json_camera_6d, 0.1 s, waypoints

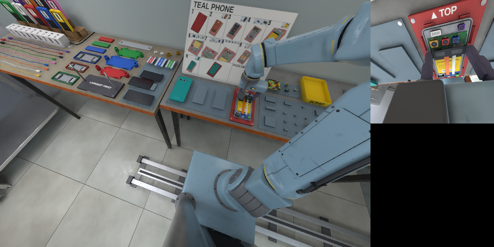R 259 -138 581, 0 46 89, 95 27 -14, 59. Base. Camera 1309, 0 -46 -89
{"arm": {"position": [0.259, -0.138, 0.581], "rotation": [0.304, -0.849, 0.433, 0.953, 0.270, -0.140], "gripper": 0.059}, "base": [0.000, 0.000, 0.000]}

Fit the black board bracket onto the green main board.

{"arm": {"position": [0.259, -0.136, 0.584], "rotation": [0.315, -0.846, 0.429, 0.949, 0.280, -0.144], "gripper": 0.051}, "base": [0.000, 0.000, 0.000]}
